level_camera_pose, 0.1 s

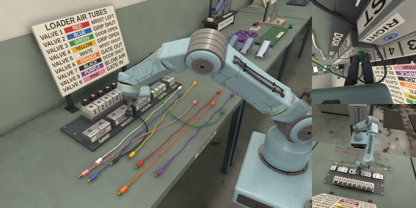R -124 558 858, -7 77 63, -99 1 -12, 12. Base. Camera 1472, -2 57 82, 100 3 0
R469640465493577563401501488012 B500500500

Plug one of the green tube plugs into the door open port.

R469641465493578562401501488000
